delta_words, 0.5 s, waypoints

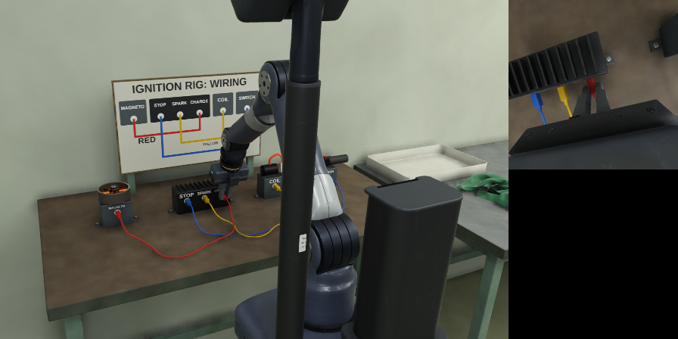R -82 633 1375, -17 94 31, 90 2 43, 12. Base. Camera 688, 1 37 93, 100 -2 0

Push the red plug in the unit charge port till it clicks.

R right 0 tipright 1 open 16 B500500500
